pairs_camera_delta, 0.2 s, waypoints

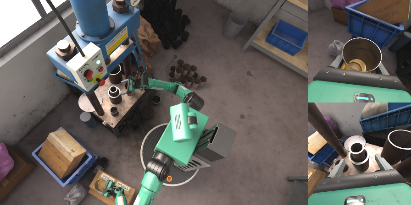R -258 -119 1538, -86 16 48, 5 -92 38, 95. L -429 656 1524, -84 -9 54, 33 -87 37, 83. Base. Camera 2068, 7 -38 -92

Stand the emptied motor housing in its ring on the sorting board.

R: position x=-15 y=+6 z=-2 rotation rx=+0.0 ry=+0.3 rz=+0.4 | L: position x=-8 y=+13 z=-1 rotation rx=-0.1 ry=-0.1 rz=-0.1 grip=-10 | base forward=+0 left=+0 turn_left=+0.0
